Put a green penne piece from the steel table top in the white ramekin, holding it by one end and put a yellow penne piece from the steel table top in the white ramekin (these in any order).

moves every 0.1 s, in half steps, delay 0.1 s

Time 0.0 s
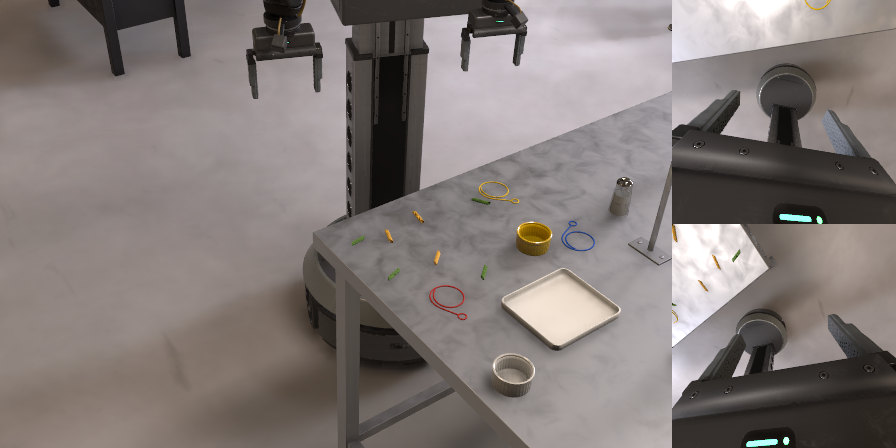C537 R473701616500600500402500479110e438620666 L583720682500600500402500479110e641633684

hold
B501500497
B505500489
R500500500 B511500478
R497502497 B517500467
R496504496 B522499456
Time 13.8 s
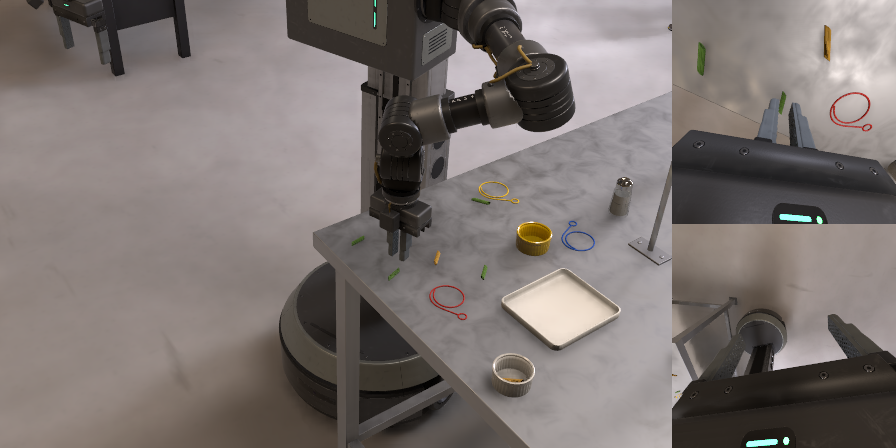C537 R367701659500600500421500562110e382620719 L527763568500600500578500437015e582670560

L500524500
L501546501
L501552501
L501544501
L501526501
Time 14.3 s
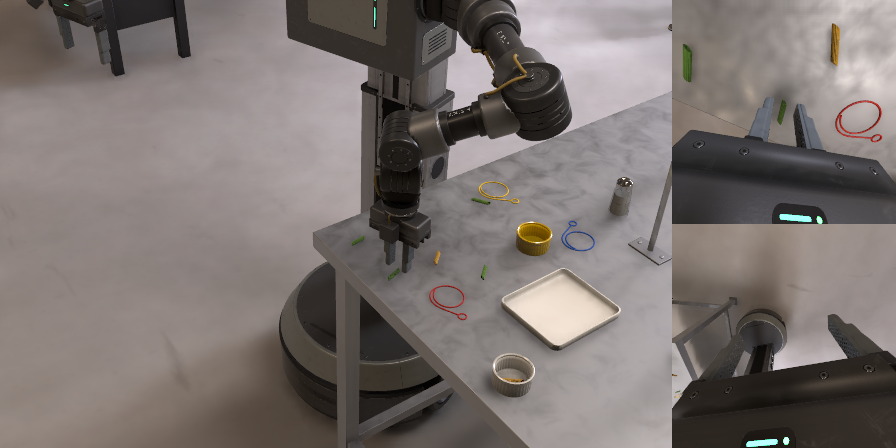C537 R367701659500600500421500562110e382620719 L528771568501600500578500437028e581674560

L501510501
hold
hold
hold
L500500500500500500478
hold
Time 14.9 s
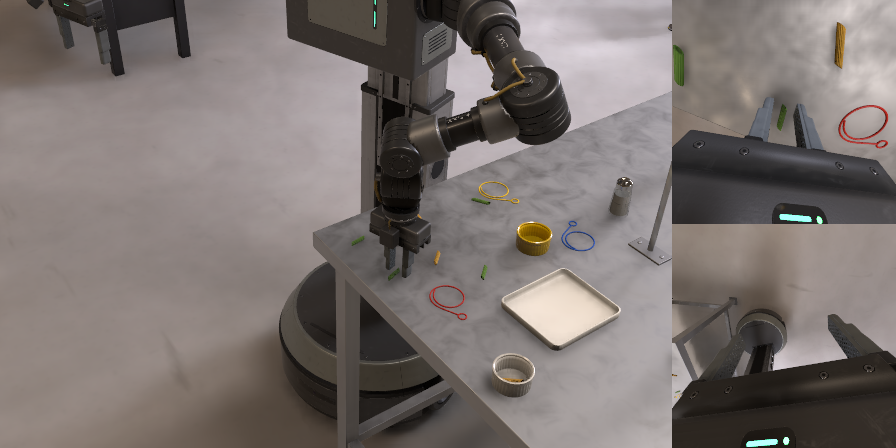C537 R367701659500600500421500562110e382620719 L528773568501600500578500437028e581676560

hold
hold
hold
hold
L500486500
L500462500
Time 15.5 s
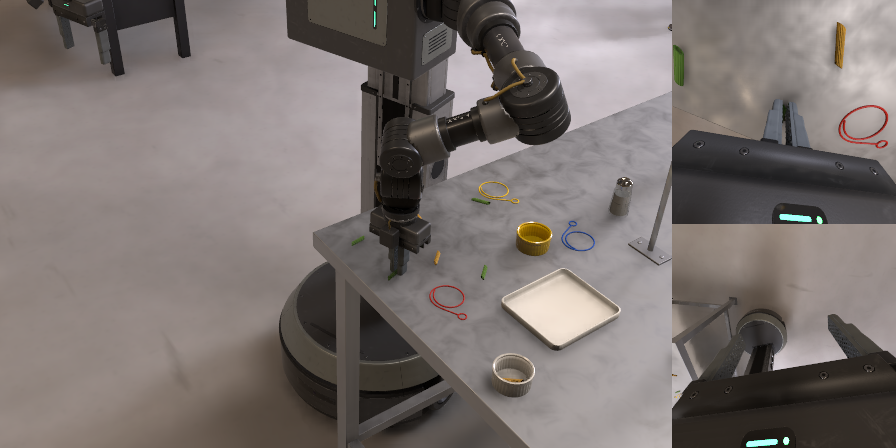C537 R367701659500600500421500562110e382620719 L528773568501600500578500437007e581676560

L503438494
L508428486e521448501
L511440483e520452503
L508466489e513468501
Le503486500
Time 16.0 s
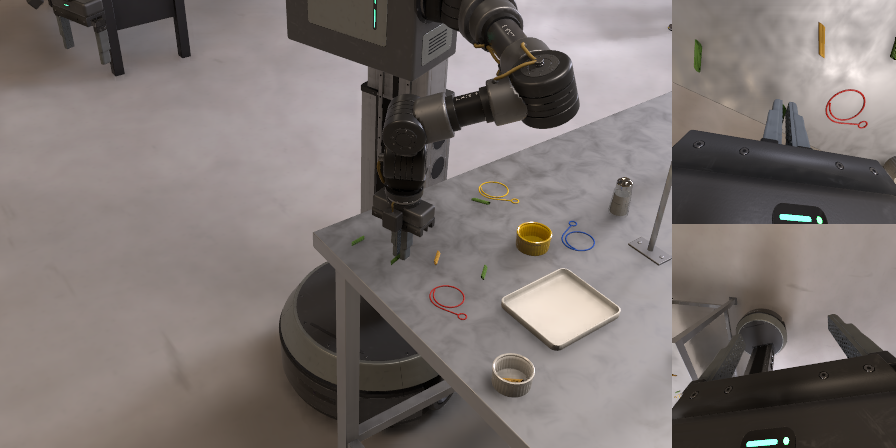C537 R367701659500600500421500562110e382621719 L529760566500600500578500437006e584668561

hold
hold
L518494470503514497500
L538490439506530494500
L553486417507540493500e527474507
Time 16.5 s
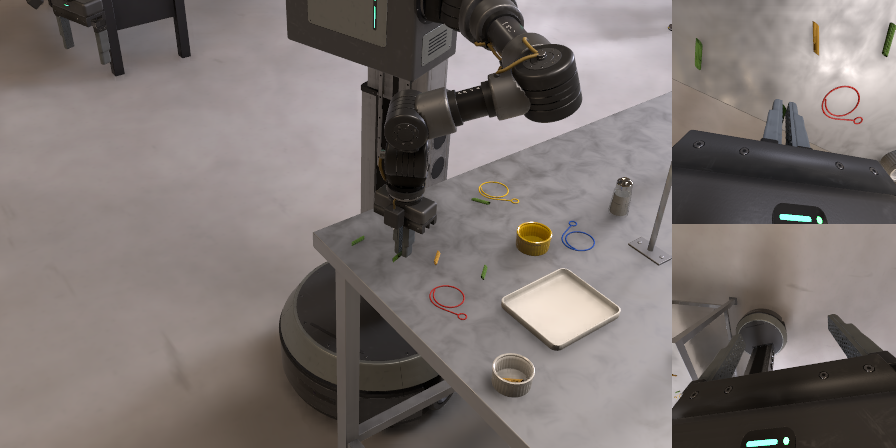C537 R366701659500600500421500562110e382620719 L530759565501600501576500435006e585666561

L554488416507542493500e511468506
L553486415506542491500
L553486417507542490500
L553488417504542490500
L554492416504542490500
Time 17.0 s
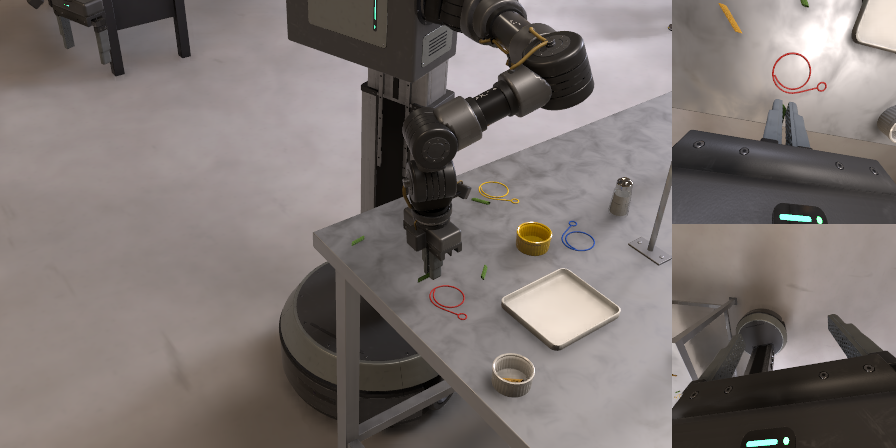C537 R367701659500600500421500562110e382621719 L543756545508600505550500414006e588661562

L554494413503542489500
L554496413503542489500
L553500412500542489500
L554502413500542489500
L554506413498542487500
